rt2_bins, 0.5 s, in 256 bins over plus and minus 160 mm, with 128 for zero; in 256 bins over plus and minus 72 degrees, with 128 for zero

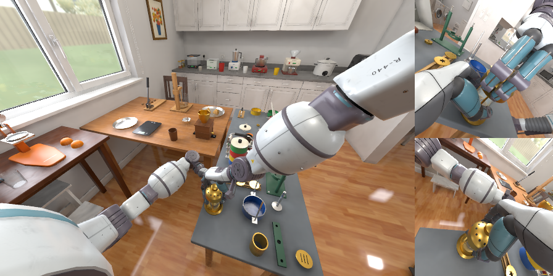R 532 206 124, 0 0 -100, 20 98 0, 71, tips 17 11 152, 30 103 154, 6 101 154. L 533 201 52, -76 -51 -40, -56 83 0, 48, tips 21 -19 153, 29 -87 154, 6 -89 154. Base. Camera 191 44 700, 70 41 -59, 51 -86 0

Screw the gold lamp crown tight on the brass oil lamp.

0 128 127 128 128 128 108 135 128 128 128 128 128 128 128 128 128 128 128 128 128 128 128 183 128 128 128 128 128 128 128 128 128 128 128 128
